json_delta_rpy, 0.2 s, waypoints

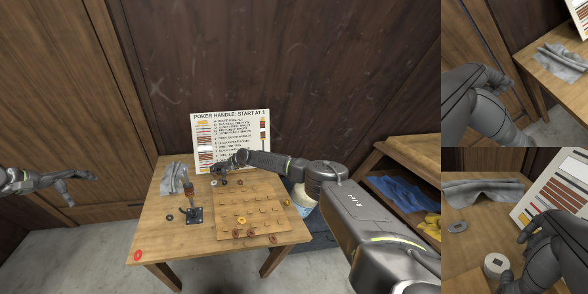R 608 -92 45, -23 38 -90, 83 56 2, 25, tips 13 13 91, 13 65 91, 5 36 62, -8 33 55, -18 33 50. L 521 370 202, -9 -33 -94, -97 26 0, 81, tips 13 10 103, 18 -89 104, 3 -90 105, -11 -90 102, -24 -88 86. Base. Camera 138 -16 622, 76 -16 -62, -21 -98 0

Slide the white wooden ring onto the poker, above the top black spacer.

{"right": {"position": {"x": -3.5, "y": 4.8, "z": -11.9}, "rotation": {"roll": -0.1, "pitch": 0.1, "yaw": -1.0}, "thumb": {"thumb_x": 0.0, "thumb_y": -0.1, "thumb_z": 0.1}, "index": {"index_x": 0.2, "index_y": 0.2, "index_z": 0.0}, "middle": {"middle_x": 0.0, "middle_y": 0.3, "middle_z": -0.5}, "ring": {"ring_x": 0.0, "ring_y": 0.1, "ring_z": 0.0}, "little": {"little_x": 0.2, "little_y": 0.0, "little_z": 0.1}}, "left": {"position": {"x": -0.1, "y": 0.0, "z": 0.1}}, "base": {"forward": 0.0, "left": 0.2, "turn_left": 0.0}}
